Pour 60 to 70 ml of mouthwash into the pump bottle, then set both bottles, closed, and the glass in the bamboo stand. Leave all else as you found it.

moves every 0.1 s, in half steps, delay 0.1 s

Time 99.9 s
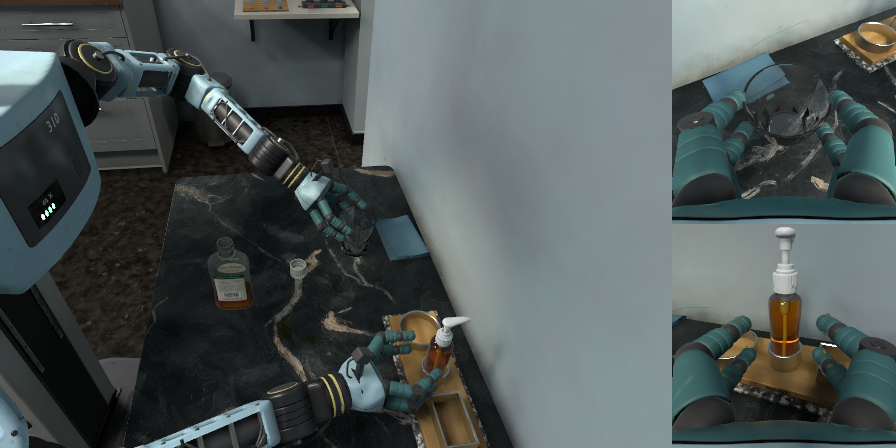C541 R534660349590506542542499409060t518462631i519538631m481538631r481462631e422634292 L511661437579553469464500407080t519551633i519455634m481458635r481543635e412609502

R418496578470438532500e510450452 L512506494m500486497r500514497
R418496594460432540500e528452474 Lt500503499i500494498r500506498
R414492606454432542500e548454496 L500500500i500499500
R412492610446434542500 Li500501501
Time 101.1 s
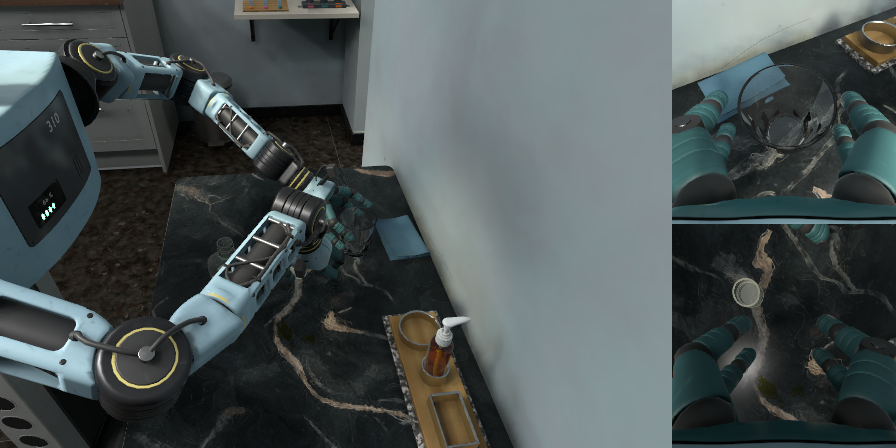C541 R490662401506596528598500478060t519462631i519538631m481538631r481462631e449611315 L513663436579553469464500407104t519561631i519440631m481440631r481560631e414611500

R458496552456496508500
R472496534470498504500
R484496516484498502500
R492498506492500500500
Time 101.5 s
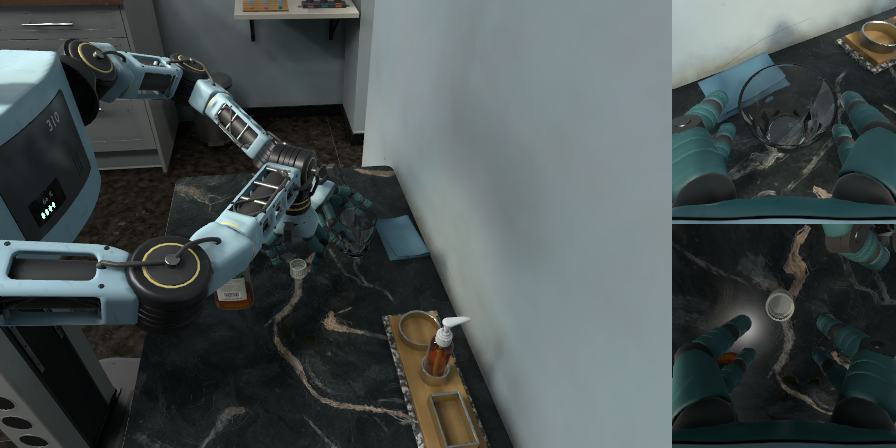C541 R483662410500600502598500481060t519462631i519538631m481538631r481462631e451604338 L513663436579553469464500407104t519561631i519440631m481440631r481560631e414611500

hold
hold
R498498498
Rt500505500i500495500m500495500r500505500 L498498498500502500500t500493500i500506500m500505500r500494500
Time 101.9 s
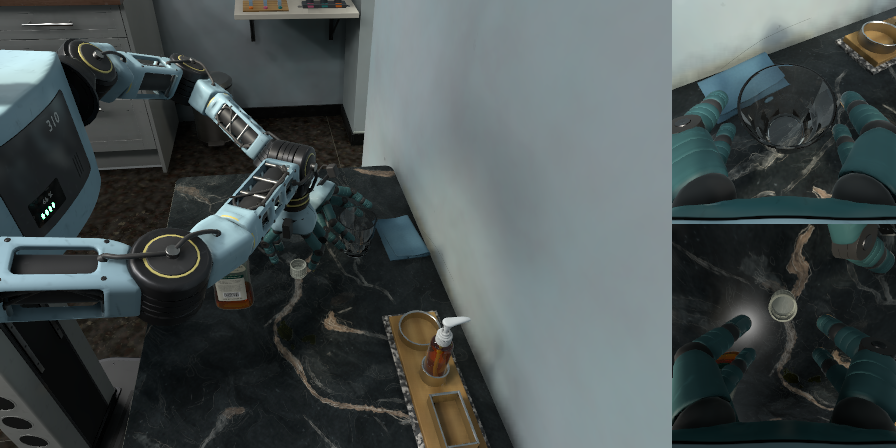C541 R483662410500600500598500481060t519462631i519538631m481538631r481462631e450604341 L513663436579553469464500407104t519561631i519440631m481440631r481560631e414611500

L500498498500514500500t500487500i500512500m500511500r500488500
R498500498t500505500i500495500m500495500r500505500 L504498496500526500500t500488500i500512500m500511500r500488500
R498510498502494500500t500501500i500499500m500499500r500501500 L504498496500536500500t500488500i500512500m500511500r500488500
R500520498502490500500t500505499i500492499m500492499r500508499 L506498498498536500500t500488500i500512500m500511500r500488500
